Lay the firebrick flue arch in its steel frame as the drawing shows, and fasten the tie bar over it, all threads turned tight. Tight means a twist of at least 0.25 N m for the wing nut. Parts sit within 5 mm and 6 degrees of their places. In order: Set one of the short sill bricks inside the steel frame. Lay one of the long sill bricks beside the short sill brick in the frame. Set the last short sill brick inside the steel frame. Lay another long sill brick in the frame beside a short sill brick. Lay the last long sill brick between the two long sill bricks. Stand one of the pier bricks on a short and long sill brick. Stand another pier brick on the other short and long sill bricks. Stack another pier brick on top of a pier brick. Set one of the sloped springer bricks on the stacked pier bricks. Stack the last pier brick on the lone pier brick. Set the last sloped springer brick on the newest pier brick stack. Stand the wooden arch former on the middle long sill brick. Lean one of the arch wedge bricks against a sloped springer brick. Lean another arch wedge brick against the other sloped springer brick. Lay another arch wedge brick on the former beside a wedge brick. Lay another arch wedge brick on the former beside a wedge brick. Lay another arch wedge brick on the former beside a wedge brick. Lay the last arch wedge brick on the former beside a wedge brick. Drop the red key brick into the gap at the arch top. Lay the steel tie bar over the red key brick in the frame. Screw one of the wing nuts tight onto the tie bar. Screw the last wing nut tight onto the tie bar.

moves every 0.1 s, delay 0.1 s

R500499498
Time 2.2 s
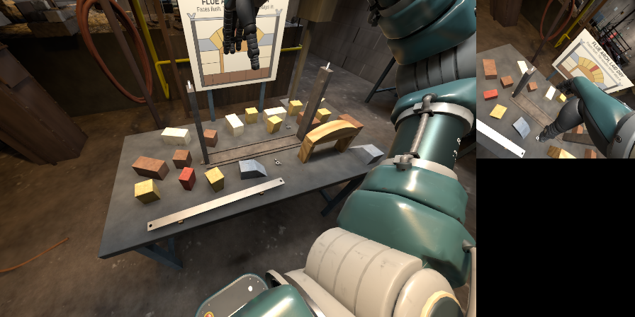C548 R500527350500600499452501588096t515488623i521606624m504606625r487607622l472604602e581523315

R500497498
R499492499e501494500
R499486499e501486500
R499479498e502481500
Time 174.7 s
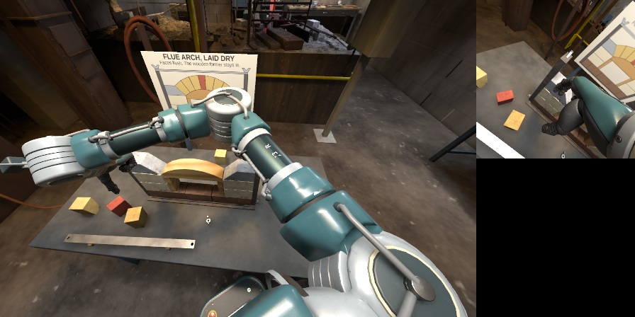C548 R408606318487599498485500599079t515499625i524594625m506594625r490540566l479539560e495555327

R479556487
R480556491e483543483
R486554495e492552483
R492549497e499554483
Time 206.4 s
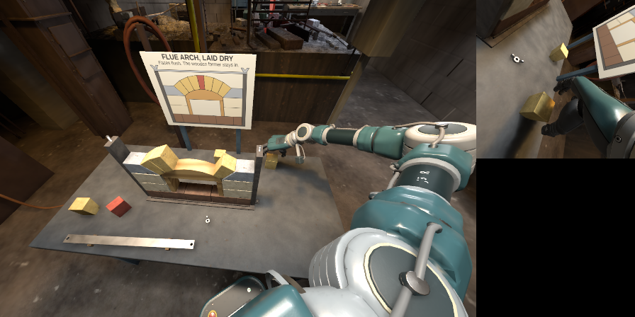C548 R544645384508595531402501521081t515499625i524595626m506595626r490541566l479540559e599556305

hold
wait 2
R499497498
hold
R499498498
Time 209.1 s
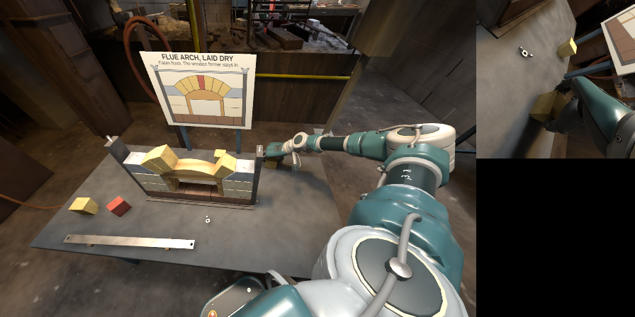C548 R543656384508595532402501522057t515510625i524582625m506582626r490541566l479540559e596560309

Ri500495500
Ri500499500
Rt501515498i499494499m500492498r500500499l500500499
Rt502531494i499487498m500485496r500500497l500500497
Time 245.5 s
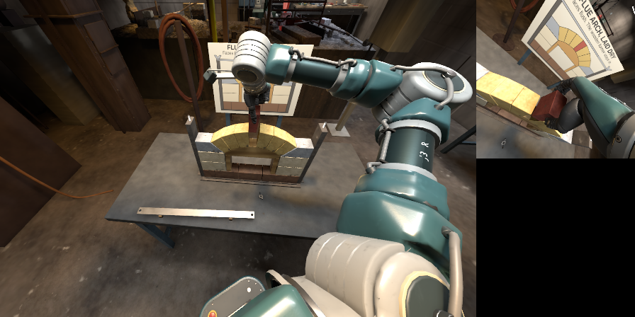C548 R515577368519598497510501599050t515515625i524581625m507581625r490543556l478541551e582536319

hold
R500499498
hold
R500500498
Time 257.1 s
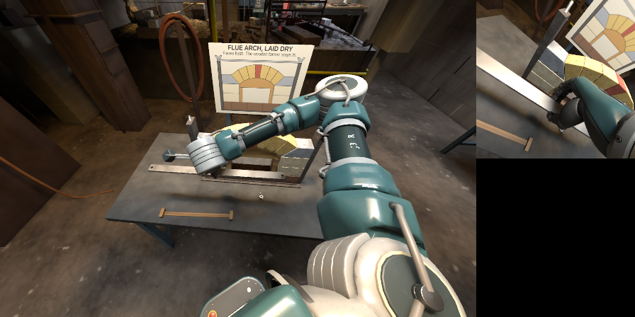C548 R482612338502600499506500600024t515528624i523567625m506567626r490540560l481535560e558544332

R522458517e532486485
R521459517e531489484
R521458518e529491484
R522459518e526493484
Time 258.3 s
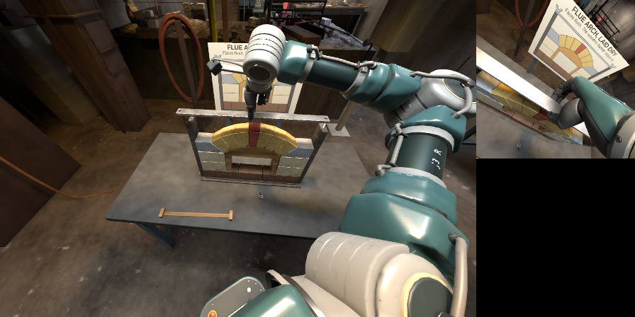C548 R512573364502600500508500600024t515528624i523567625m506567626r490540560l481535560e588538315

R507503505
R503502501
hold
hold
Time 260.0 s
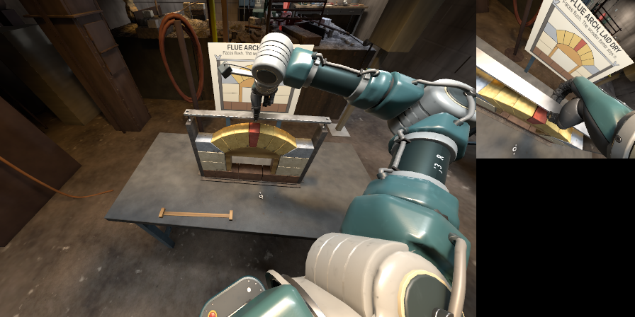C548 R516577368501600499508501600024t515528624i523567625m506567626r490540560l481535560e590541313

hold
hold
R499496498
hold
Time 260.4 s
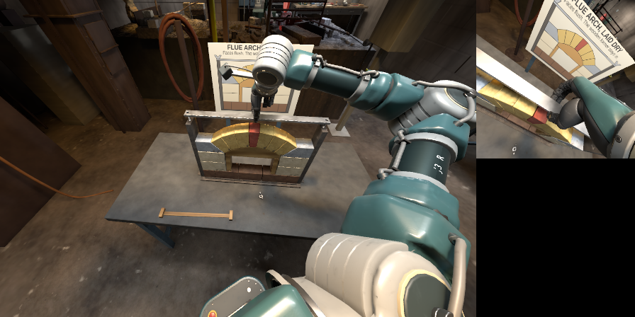C548 R516578368501600499507501600024t515528624i523567625m506567626r490540560l481535560e591541313

hold
R500496498500501499500
hold
R499496499
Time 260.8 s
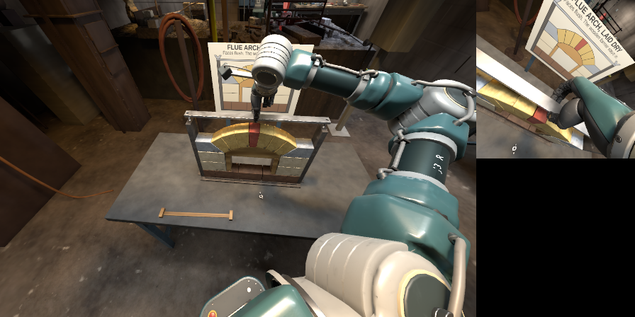C548 R516578368502600498508502600024t515528624i523567625m506567626r490540560l481535560e590541313

hold
hold
hold
hold
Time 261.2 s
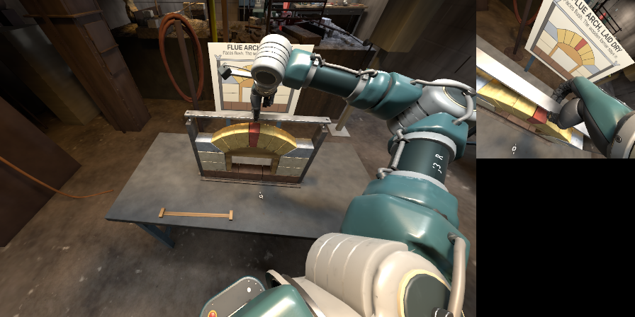C548 R516577368502600498508502600024t516528624i523567625m506567626r490540560l481535560e590541313

R499497498500499500500
hold
hold
R500496498
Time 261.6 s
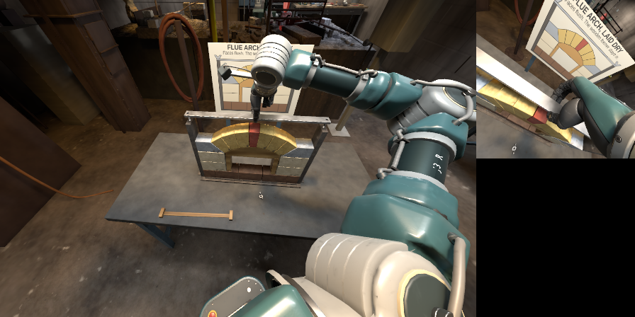C548 R516578368502600498507502600024t516528624i523567625m506567626r490540560l481535560e590541313

hold
hold
hold
R500497498501499500500
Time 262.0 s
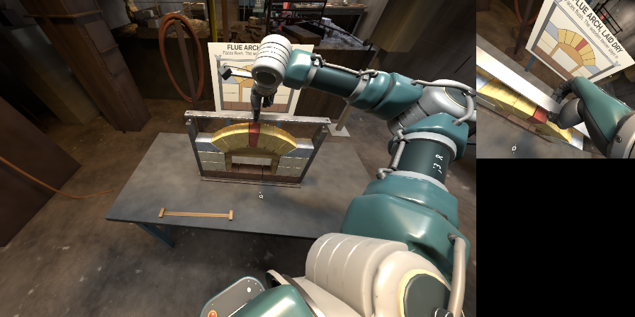C548 R516578368502600498507502600024t516528624i523567625m506567626r490540560l481535560e590541313

R500498498
R500499498500500500500
R499499498
R499499498
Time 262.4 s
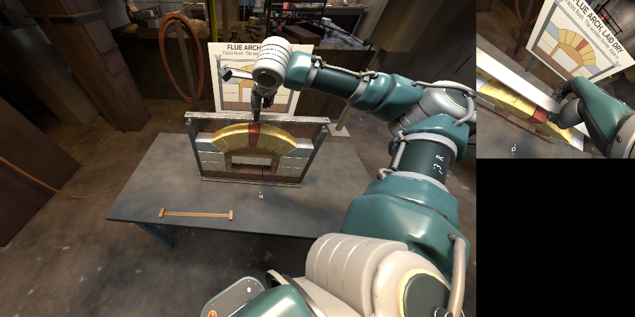C548 R516578368502600498507501600024t516528624i523567625m506567626r490540560l481535560e591541313

R499500498
R500501498e502499498
R500502498e502499498
Re501500499
hold
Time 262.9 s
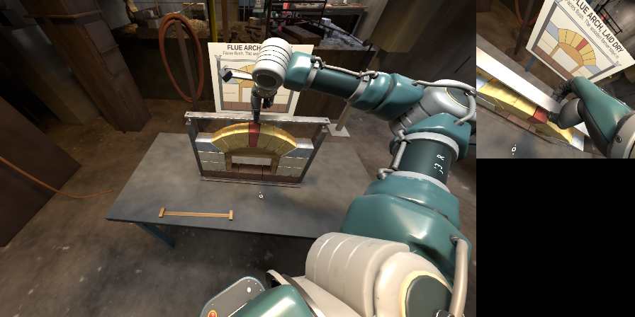C548 R516579368502600499507501600024t515528624i523567625m506567626r490540560l481535560e591541313

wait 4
R500501499
hold
hold
R499501500
R498501499
hold
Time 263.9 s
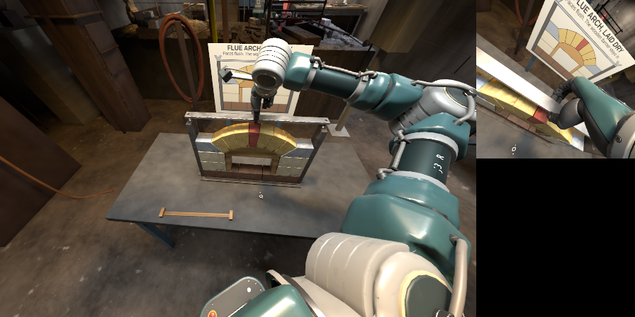C548 R516579369502600499507501600024t515528624i523567625m506566626r490540560l481535560e590541314

R499501498
R499501497
R500501497
hold
R500501498
R501502498
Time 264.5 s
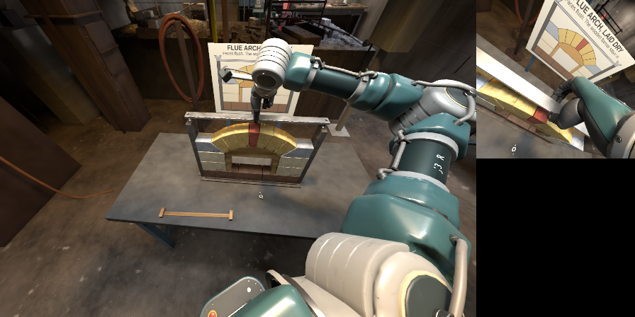C548 R516579368502600499507501600024t515528624i523567625m506567626r490540560l481535560e591541313

R500502498
R499502499
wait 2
R500502498
R501502499
hold
R500502500
R499502500
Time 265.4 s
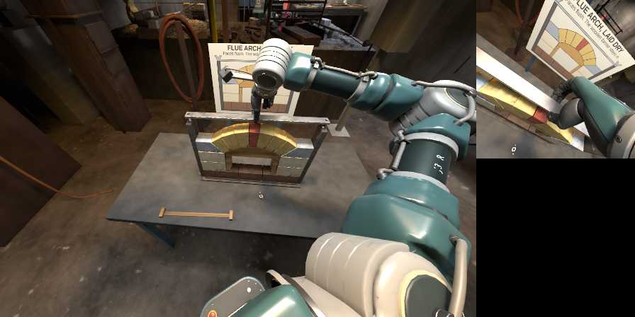C548 R516579369502600499507501600024t515528624i523567625m506566625r490540560l481535560e591541314

hold
R498502499
R498502498
hold
R499502497
R500502497
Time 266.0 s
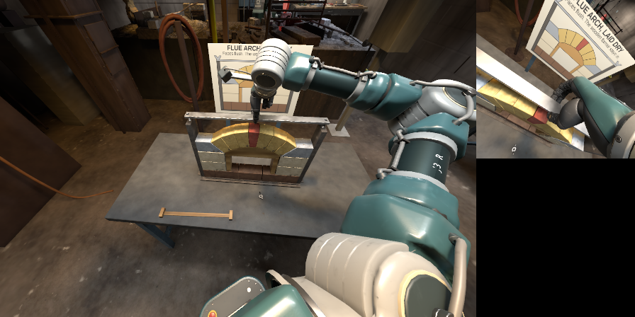C548 R515579369502600499507501600024t515528624i523567625m506566625r490540560l481535560e590541314

hold
R501502498
hold
R500503499
R499503499
hold
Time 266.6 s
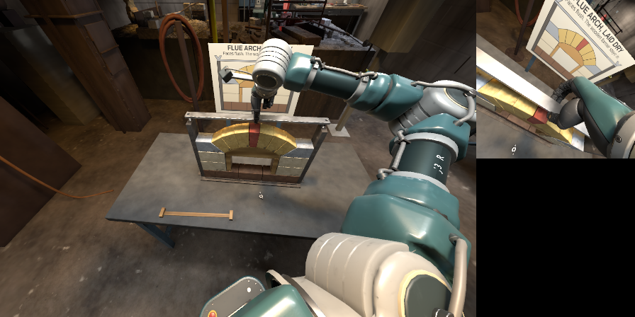C548 R516579369501600499507501600024t515528624i523567625m506566625r490540560l481535560e591541314

hold
R500503499
R501503499
hold
R500503500
R499503500
R498503500
R498503499
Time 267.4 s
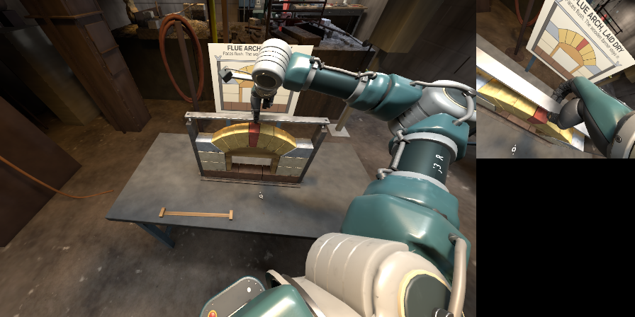C548 R516579369501600499507501600024t515527624i523566625m506566625r490540560l481535560e591541314

R498503498
hold
R499503497
R500503497
hold
R501503498
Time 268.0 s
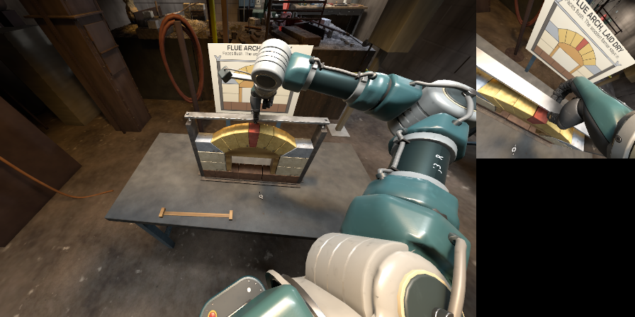C548 R516579369501600499507501600024t515528624i523567625m506566625r490540560l481535560e591541314

hold
R500504499
R499504499
hold
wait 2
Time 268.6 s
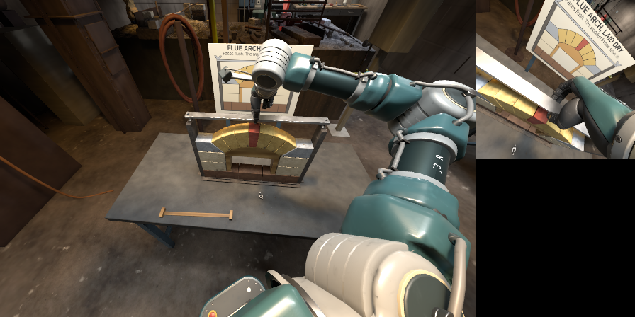C548 R516579369501600499507501600024t515528624i523567625m506566625r490540560l481535560e591541314

R499502498
hold
R499501499
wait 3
R500500498
R499499498
hold
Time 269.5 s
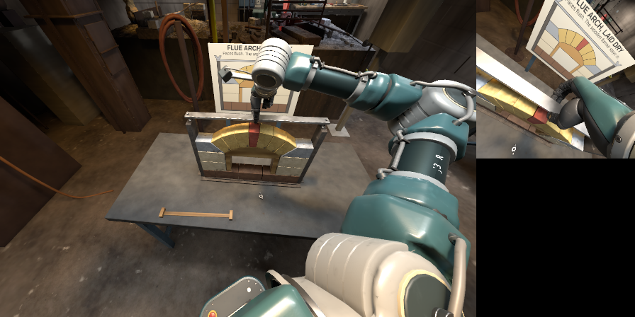C548 R516579369502600498507501600024t515528624i523567625m506566625r490540560l481535560e591541314

hold
R499497498
R499496498
hold
hold
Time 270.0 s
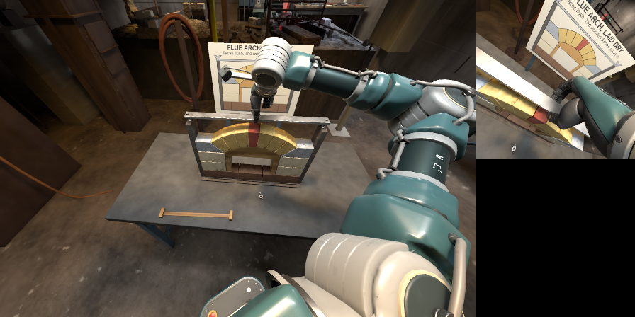C548 R516579368502600498507502600024t515528624i523567625m506566626r490540560l481535560e590541313

R500495498
R500494498
hold
R499494499
hold
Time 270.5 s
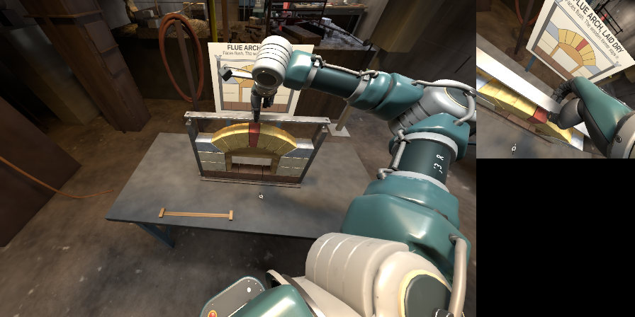C548 R516578368502600498507502600024t515528624i523567625m506566626r490540560l481535560e590541313

hold
R500497498
R500498498500501501500
R500499498
R499499498
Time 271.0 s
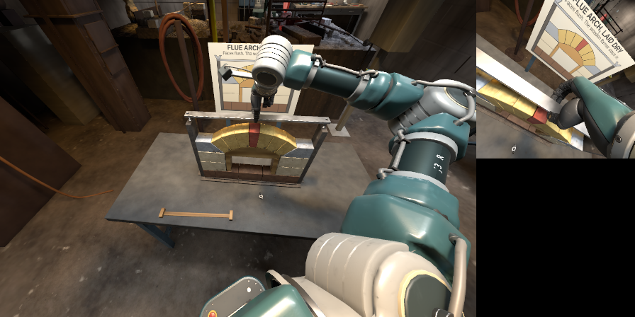C548 R516578368501600498507502600024t515528624i523567625m506566626r490540560l481535560e591541313

R499500498
R499500498
R500500498
R500499498
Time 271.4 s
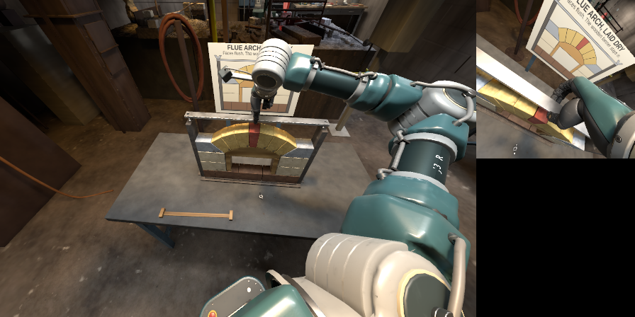C548 R516580368501600498508502600024t515528624i523567625m506566626r490540560l481535560e591542313

hold
hold
hold
R499499498
R499501498
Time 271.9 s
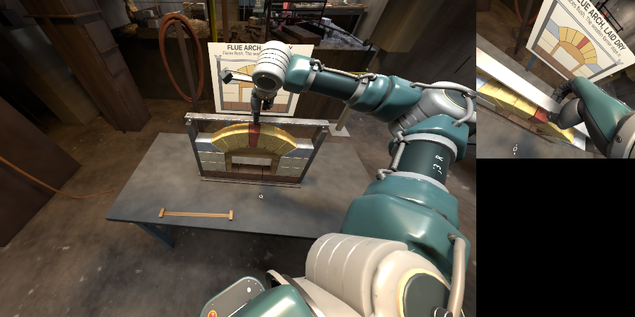C548 R516580368501600498508502600024t515528624i523567625m506566626r490540560l481535560e591542313

R499504498500500499500
R500504499
R500503499
R500501498
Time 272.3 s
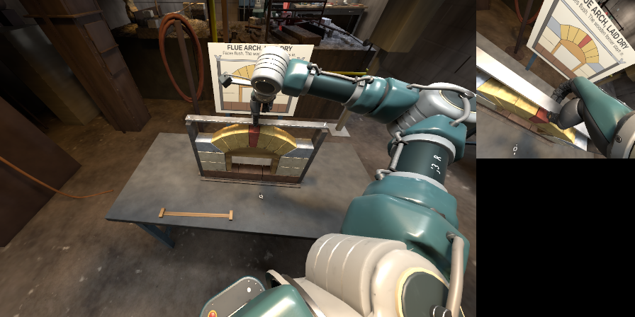C548 R516583368502600498507502600024t515528624i523567625m506566626r490540560l481535560e591542313

hold
R499498498
hold
hold
R499500498t502525491i499488496m499487495l500500501
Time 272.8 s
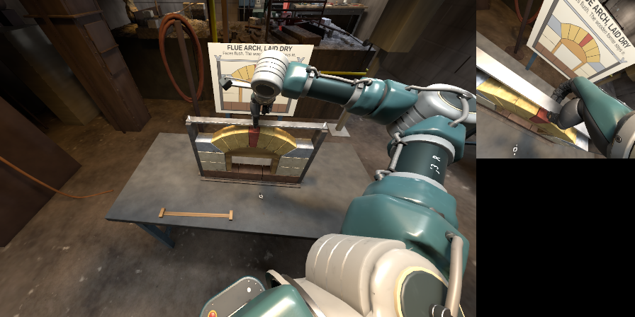C548 R516584368502600498508502600024t515528624i523567625m506567626r490540559l480535560e591543313

R499499498t501509498i500496499m500496499
Rt500499500i500501500m500501500l501500500
Rt500499500i500501500l501500500
Rt500498500i500502500m500502500
Rt500498500i500502500m500502500
R500499499t500494500i500505500m500505500r500500501l500501500
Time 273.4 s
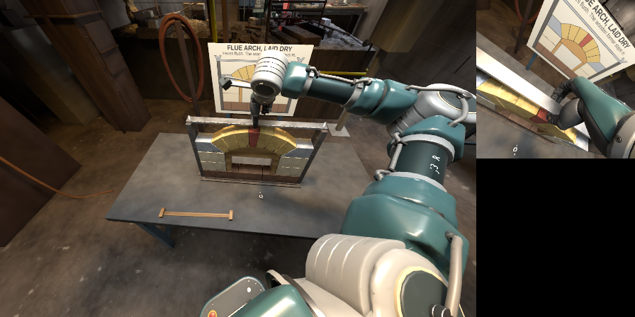C548 R516584368502600498507502600029t515525625i523570625m506569626r490540559l480535560e591543314

R500497499t500491500i500509500m500508499r500500502
R500491498i500507500
R500484498t500496500i500503500r500500502l500501500
R500479498r500500502l500501500e499492499
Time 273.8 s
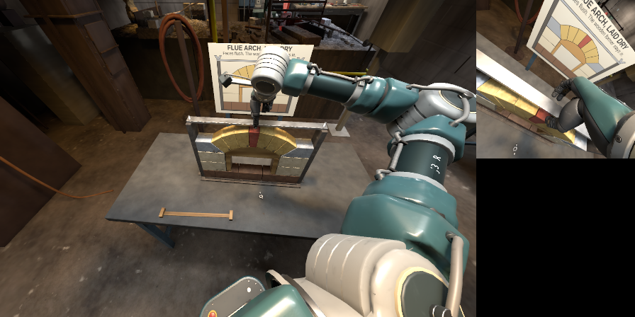C548 R516581368502600498507502600045t515517625i523578625m506577625r490540561l480536560e591542314

R499479498r500500502l500501500
R499486499r500500502l500502500
R499495499r500500502
Rr500500502
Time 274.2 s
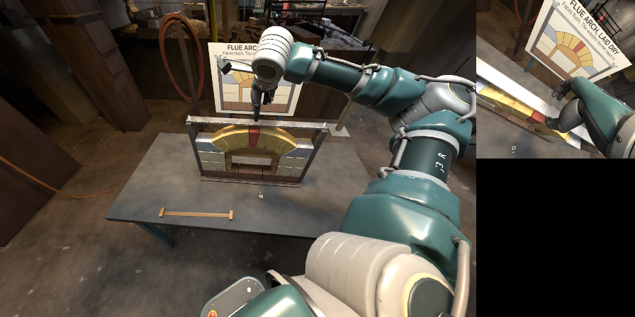C548 R516574369502600498508502600046t515516625i523577625m506577625r490540563l479537560e590539314

Rr500500502l500501500
hold
Rt500497500i500504501m500502500r500500502
Rt500489501i500513502m500509501r499499514l501499505
Rt500479500i499519501m499519501r498511539l501501526
Rt500476498i498523498m498524500r495545553l497525545
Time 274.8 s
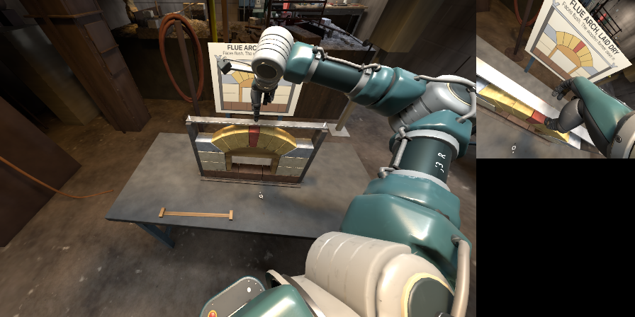C548 R516575368502600498508502600060t515509625i523587627m506583626r490538575l479537564e590539314

Rt500482497m498519499r498565539l491558538
Rt500491498r500548516l493558517
Rr501526500l496541496
Rr500510498l500515494
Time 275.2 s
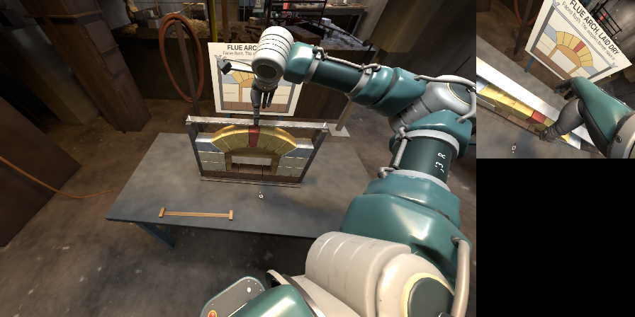C548 R516575368502600498507502600096t515489623i521605624m504605625r487596623l472588609e590539314

Rm500501500l500507496
hold
hold
hold
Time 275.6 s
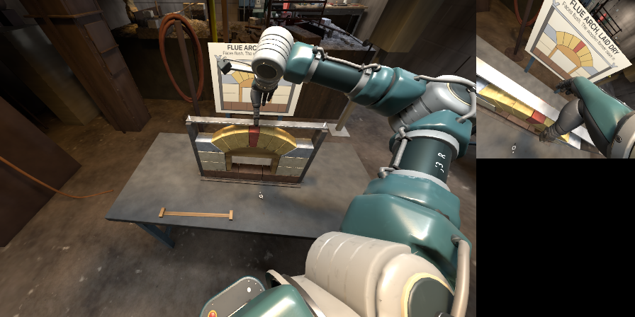C548 R516575368502600498508502600096t515488623i521605624m504606625r487606621l472604602e590539314

Rl500499501
hold
R500497497t500509502i500493501m500497500r500496500l500498501
R502492490500503500500t500514502i500488501m500491500r500490500l501494503
R504491481500506500500t500516501i500486501m500488500r500487500l501493504
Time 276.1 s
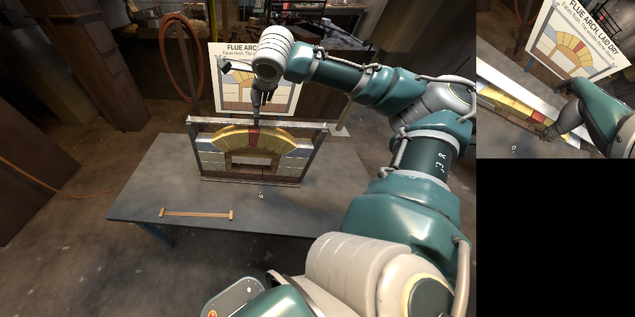C548 R516574368502600498508502600095t515492624i521601625m504605625r487604621l472602603e590539314

R507500468501510500500t500511500i500488500m500488500r500487500
R509515458500514500500t500510500i500489500m500488500r500487500l500494503
R510532456500517499500t500511500i500489500m500488500r500487500l500491503
R509546461500519499500t500513500i500489500m500488500r500488500l500488502
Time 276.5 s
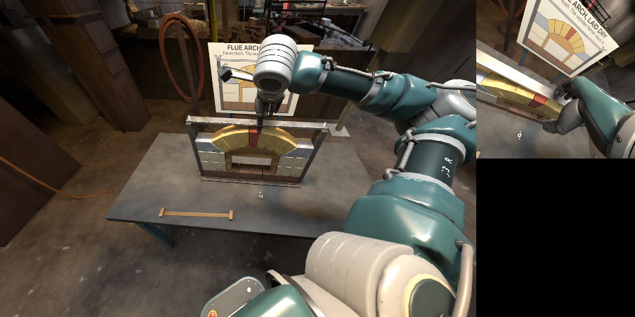C548 R519577354501600499525501597063t515508625i521585626m504589625r487586621l473594608e592540312

R509556469499521500500t500511500i500488500m500488500r500488500l500489501e499511502
R508560477499521500500t500508500i500495500m500488500r500495500l500489500e495510506
R507562484500520500500t500502500i500495500m500495500r500495500l500491500e490512510
R506563489500519500500t500499500i500499500r500497500l500496500e488514512
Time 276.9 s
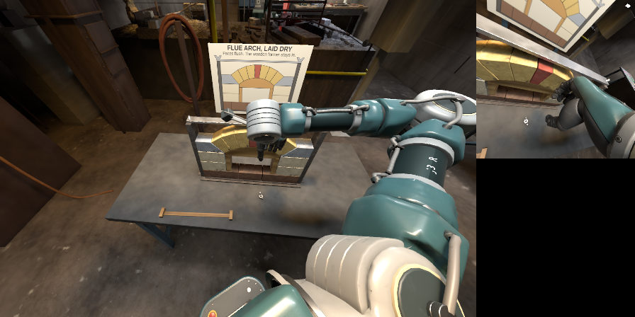C548 R523601342501600499552500585037t515521625i521573626m504574625r487575621l473578609e592545313

R505564492500518500500t501507498i500493499m500498499l500497500e485516514
R505564495500517500500t500502500i500499500m500497500e482518515
R504564497500516500500t500507499i500496500m500498500
R503563497500515500500t501512497i500494498m500496499
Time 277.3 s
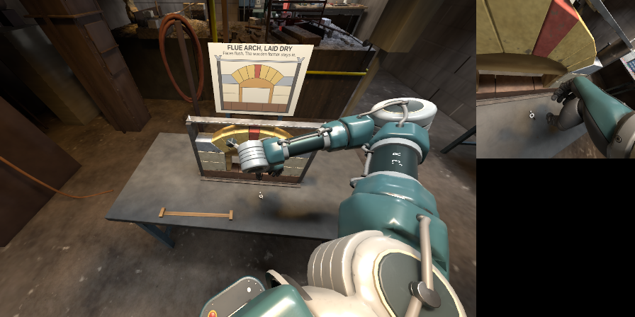C548 R526628340502600499573499569031t515524624i521569625m504571625r487572621l473574609e585551319

R502559498500512500500t500498500i500502500m500499500
R501551499500510500500e480521510
R500540499500507500500m500502501e483515508
R500529498500504500500
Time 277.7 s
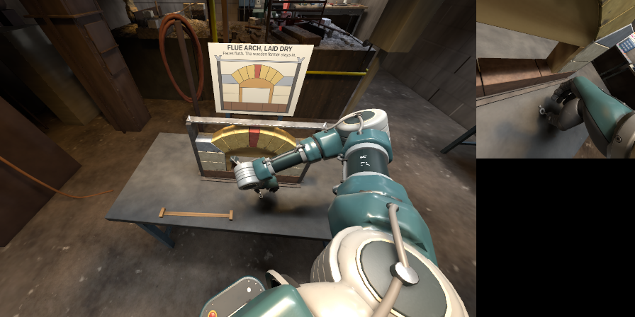C548 R527652339502600499583499555030t515525624i521570625m504570625r487572621l473574609e576562325

R500515498
hold
hold
hold
hold
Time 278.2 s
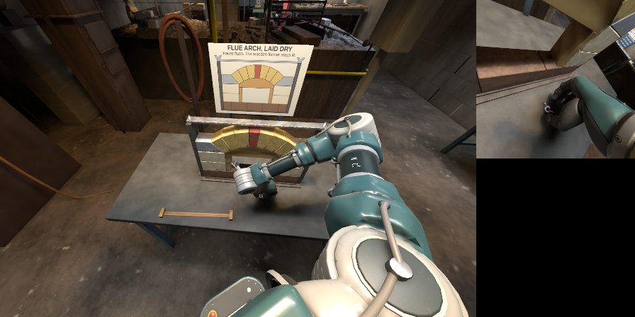C548 R527658339502600499585499553033t515523624i521571625m504571625r487572621l473574609e572565326

hold
R500499500
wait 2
R499501499
R499505499501500500500
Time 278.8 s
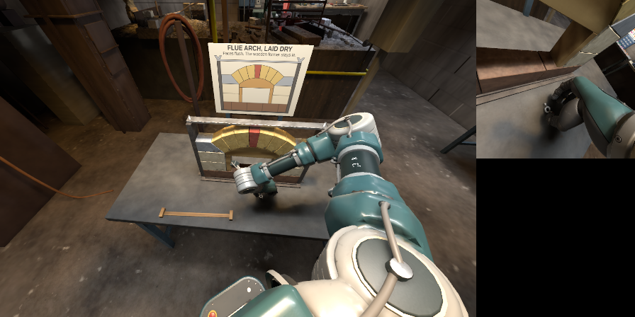C548 R527658339502600499585499553033t515523624i521571625m504571625r487572621l473574609e572565326

R500510499501499500500
R500513499e501511498
R500513500e501513497
R500510499
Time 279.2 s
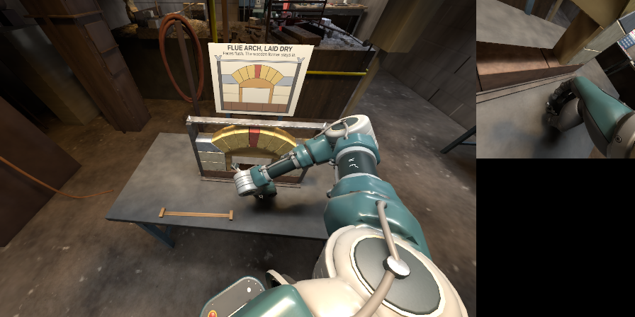C548 R527663339502600499584499554033t515523624i521571625m504571625r487572621l473574609e572569326

R499508499
R499505499
R500503499
hold
